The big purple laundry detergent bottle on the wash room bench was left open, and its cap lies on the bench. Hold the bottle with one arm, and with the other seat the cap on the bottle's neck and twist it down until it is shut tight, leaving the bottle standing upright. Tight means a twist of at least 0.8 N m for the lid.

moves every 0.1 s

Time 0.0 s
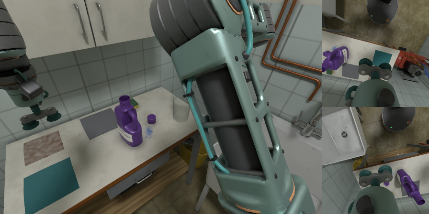C538 R550577369499600501420500440040e512505310 L430564322500600499420500440040e434502244

hold
R496503504501498500500 L500504504503498500500
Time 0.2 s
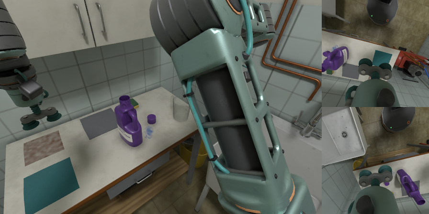C538 R550577369499600501420500440040e512505310 L430564322500600500420500440040e434502244

R491508510502494501500 L500510510507496499500
R483515519504489501500 L500519519513494498500
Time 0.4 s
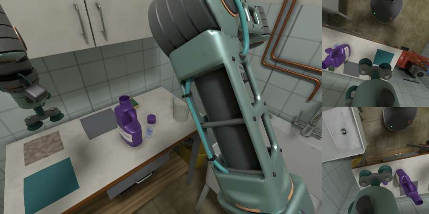C537 R548578371499600502422501437040e511506311 L430566324500600504422503438040e431503244

R475521529506484501500 L500529528519491497500
R468527537507482501500 L502537534523488495500
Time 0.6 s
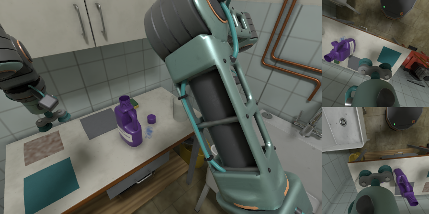C537 R542584379497600507432503427040e509508314 L430573331502598521427516433040e423505244

R463531542508481501500 L505544537524487493500
R461534545508480500500 L508548537525488492500
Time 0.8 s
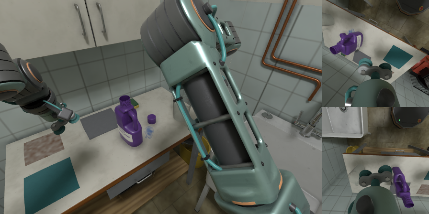C537 R534591388496599512443507418040e508513319 L432583339504593537435531431040e414511246

R462534546509480500500e486530524 L511551535525489492500
R462534546509481500500 L514553531525489491500
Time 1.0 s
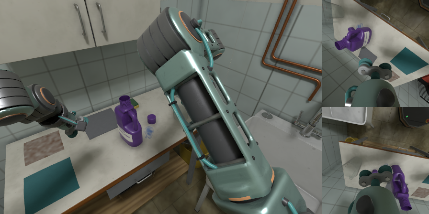C538 R526598397494598517455512411040e505519324 L434594346506584553443546432040e407518250

R461534545509481499500 L517555526525490489500
R461534545510481498500 L518555521524491489500
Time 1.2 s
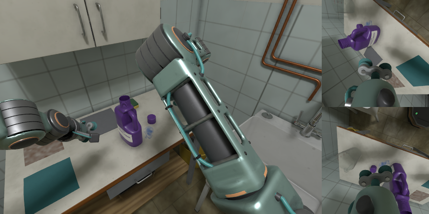C538 R519604404493598520465516408040e503526329 L437603350507576564449558436040e402526254

R461534545510481498500 L520556517524492488500
R461534545510481498500 L523557513524493487500
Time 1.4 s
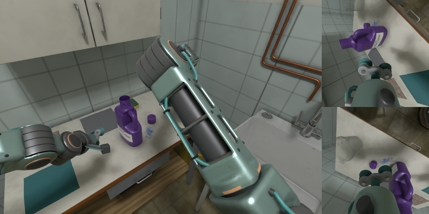C537 R509612416491596527482525405040e502533334 L442617354509561579461575447040e399537260

R462534545510481497500 L525558511524493487500
R463536545510482497500 L526557513524494486500
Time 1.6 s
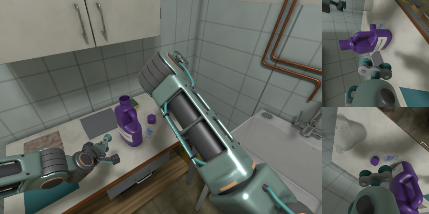C538 R501620425489594531495531405040e502541339 L448629357510546588471586459040e397551265

R464540543510482496500 L526556518524495485500
R468547538511482496500 L523552526524496485500
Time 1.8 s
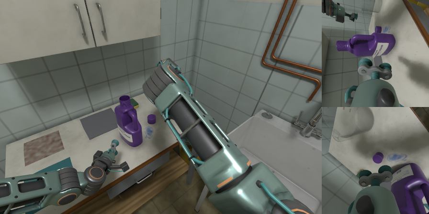C538 R494628434488592536509537408040e503552344 L453640361510530595483595472040e400568271

R473554532511482495500 L522546534524497486500
R481554523509484496500 L520534538522498488500
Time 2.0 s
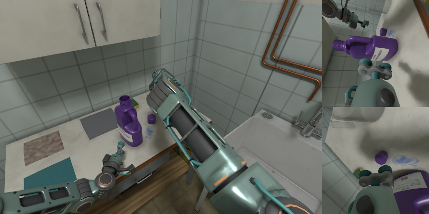C538 R488640440486590541522543412040e505564348 L457649369510513599493599488040e408585276

R489547514507489497500 L516520537516500491500
R495536507505494498500 L510509530510501495500
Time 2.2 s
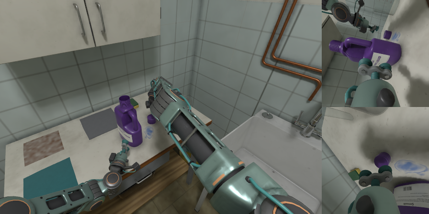C538 R486650442485589543528546416040e507573349 L460653376511503599499600498040e417598277

R498525502 L505503521505500498500
R499514500 L502500512
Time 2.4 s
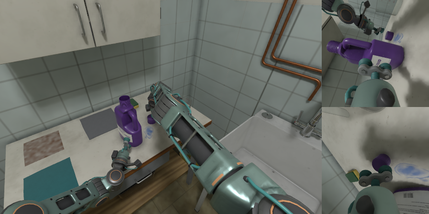C538 R486654443485588544529547416040e508578350 L460653381510500599500600500040e422603278

hold
hold
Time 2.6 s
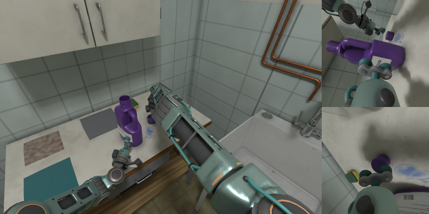C538 R486655443485588544529547417040e508580351 L461653381510500599500600500040e424604278

hold
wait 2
R499505498 L502500503
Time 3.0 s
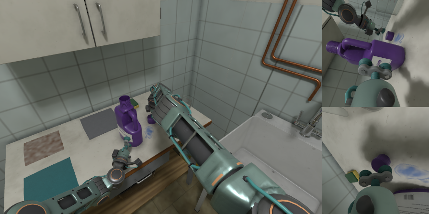C538 R486655443485588544529547417040e508580351 L461653381510500599500600500040e424604278

R499510497500499500500 L504500507
R499515497 L506499511
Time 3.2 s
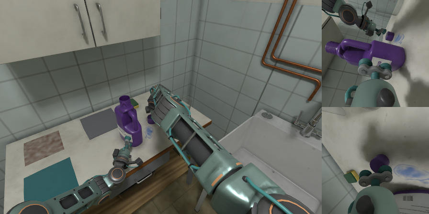C537 R486656442485588544529547417040e508581350 L461653382510500599500600500040e425605278

R499516497 L506499512
R500516498 L505500512500499500500
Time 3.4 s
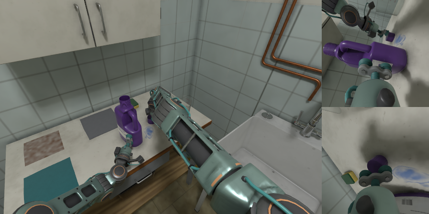C538 R485660442484588544530547417040e508583350 L462653385510500599500600500040e428606278

R500512499 L504500511
R500508499 L503499510
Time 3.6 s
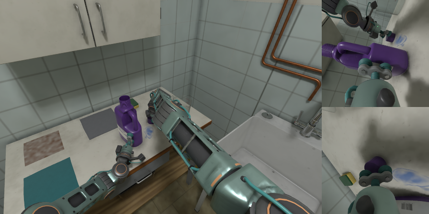C538 R485663441484588544530547417040e508585350 L463653388510500600500600501040e431608278

R500505499 L503499508
R501503497 L501499507499499500500
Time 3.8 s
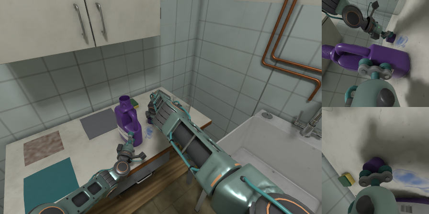C538 R485665441484588544530547417040e509586350 L464653390510500600500600501040e433609278

R502501495 L501500506
R502501494 L500500504
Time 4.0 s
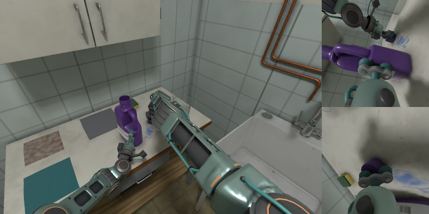C538 R486665440484588544530547417040e507585350 L464653391509500600500600500040e435609279

R502501494
R501501496
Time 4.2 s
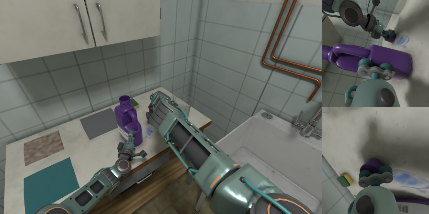C537 R486665439484588544530547417040e505584349 L464653392509500600500600500040e435610279

hold
hold
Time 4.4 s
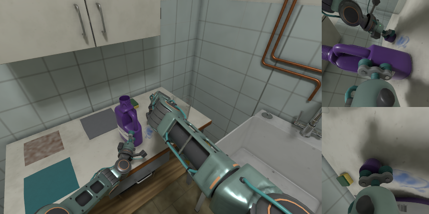C537 R486665439484588544530547417040e504584349 L464653391509500600500600500040e435610279

hold
R501502498 L501500503498501500460
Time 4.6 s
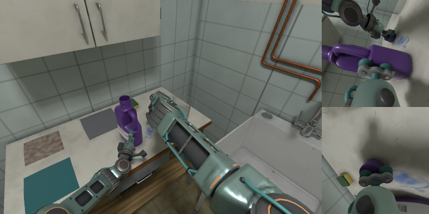C537 R486665439484588544530547417040e504584349 L464653391509500600500600500040e435610279

R502503496501500500460 L501499505496502500500
R501502497 L501498504496502500500
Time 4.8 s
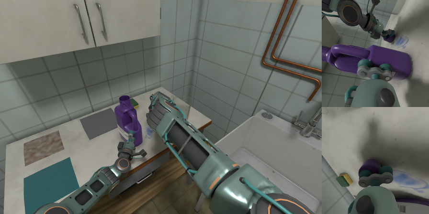C537 R487666438484588545530547417040e503583348 L465653392510503599500600497000e435609279

R500501498500500500500
L499499502
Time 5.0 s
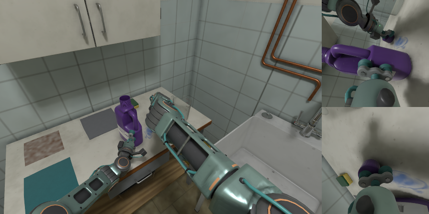C537 R487666437484588545530548417000e503583348 L465653393511505599500600495000e435608280

hold
hold
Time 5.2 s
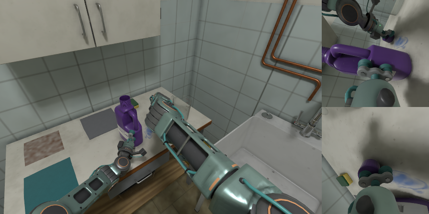C537 R487666437484588545530548417000e502583347 L465653393511505599500600495000e435608279

hold
hold
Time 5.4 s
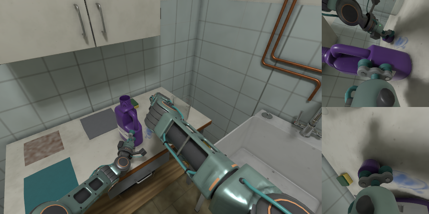C537 R487666437484588546529548418000e502583347 L465653393511505599500600495000e435608279

hold
L500500501
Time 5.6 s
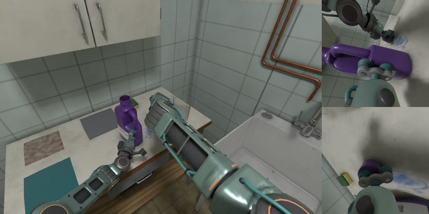C537 R487666437484587546529548418000e502583347 L465653393511505599500600495000e435608279

Le499508497
Le497514494
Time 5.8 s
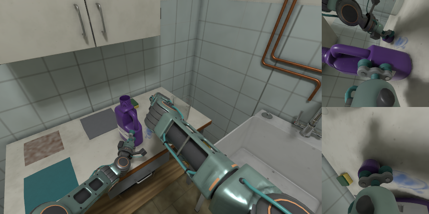C537 R487666437484587546529548418000e502583347 L465653393511505599500600495000e434609279

Le497517493
Le498517492
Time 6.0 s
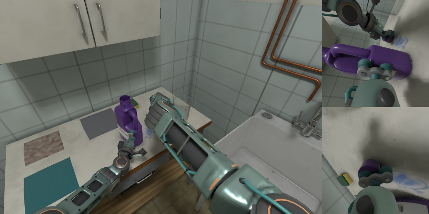C537 R487666437484587546529548418000e502583347 L465653393511505599500600495000e434612277

Le500517492
Le501516492
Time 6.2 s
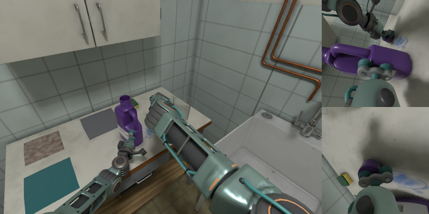C537 R487666437484587546529548418000e502583347 L465653393511505599500600495000e433616276

Le503516493
Le503515493
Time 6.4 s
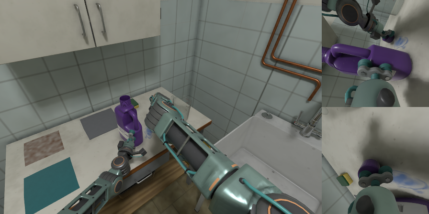C537 R487666437484587546529548418000e502583347 L465653393511505599500600495000e434619274

Le504515493
R500499500 L500500500500500500540e503514493
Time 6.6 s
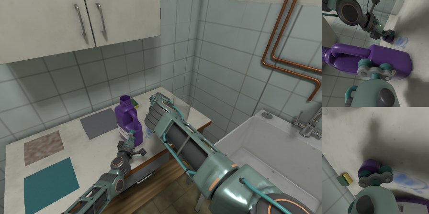C537 R487666437484587546529548418000e502583347 L465653393511505599500600495000e434622273

R499491499 L500500496e496511493
R498480497 L499500493501502500500e489505494
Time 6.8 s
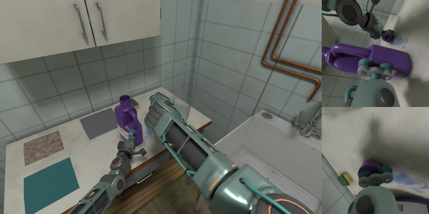C538 R487664437484587546529548418000e501582347 L465652392511505599500600495000e433624271

R496466494499498499500 L496499494502508500500e484500496
R494455492499495497500 L493498496503514500500
